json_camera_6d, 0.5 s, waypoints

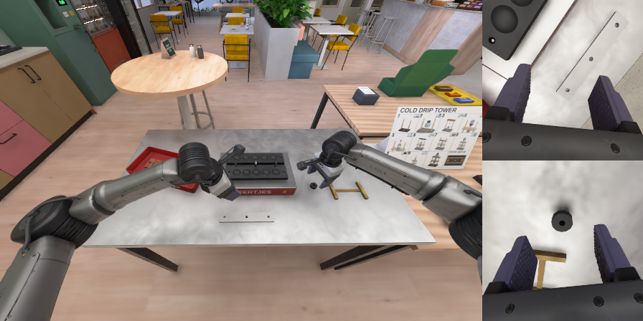R 303 66 630, 0 66 75, -36 -70 61, 64. L -37 82 513, 40 44 81, 46 67 -59, 65. Base. Head 0 49. Camera 588, 0 -66 -75
{"right": {"position": [0.303, 0.066, 0.630], "rotation": [-0.931, 0.271, -0.243, -0.364, -0.701, 0.613], "gripper": 0.064}, "left": {"position": [-0.037, 0.082, 0.513], "rotation": [0.797, -0.600, -0.064, 0.456, 0.668, -0.588], "gripper": 0.065}, "base": [0.000, 0.000, 0.000], "head": [-0.001, 0.851]}

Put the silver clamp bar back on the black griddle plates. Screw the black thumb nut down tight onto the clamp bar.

{"right": {"position": [0.303, 0.066, 0.630], "rotation": [-0.935, 0.264, -0.238, -0.355, -0.704, 0.615], "gripper": 0.064}, "left": {"position": [-0.005, 0.102, 0.501], "rotation": [0.868, -0.453, -0.203, 0.230, 0.729, -0.644], "gripper": 0.065}, "base": [0.000, 0.001, 0.000], "head": [-0.010, 0.848]}
